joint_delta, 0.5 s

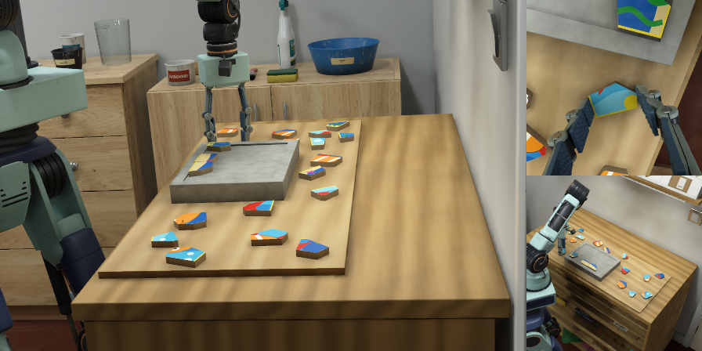R joints -26 51 42 110 -52 40 -49, 266 392 39, -1 0 -100, -52 -86 1, 60. Torso joints 413. Base. Camera 1460 -954 491, -61 74 -29, 78 62 -7

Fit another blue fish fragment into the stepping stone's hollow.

R510485512504514510494490
